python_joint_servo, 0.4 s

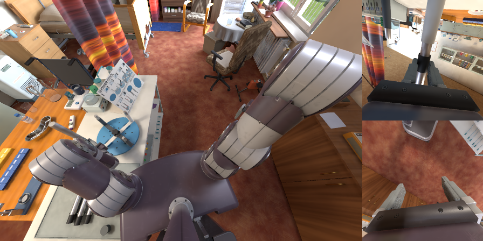R joints 58 -2 15 125 -1 42 0, 203 -419 395, -1 0 -100, 85 53 -1, 94. L joints 38 49 80 55 2 -95 0, 416 476 196, 77 64 1, -64 77 0, 28. Torso joints 869. Base. Camera 5 -18 928, 48 -14 -87, -27 -96 0
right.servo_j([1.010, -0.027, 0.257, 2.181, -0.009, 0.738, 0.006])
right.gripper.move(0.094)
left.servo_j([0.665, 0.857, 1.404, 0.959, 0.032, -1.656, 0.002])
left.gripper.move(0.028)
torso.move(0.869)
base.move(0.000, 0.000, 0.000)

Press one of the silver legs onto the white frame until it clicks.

left.servo_j([0.664, 0.973, 1.370, 0.879, 0.034, -1.658, 0.001])
left.gripper.move(0.000)
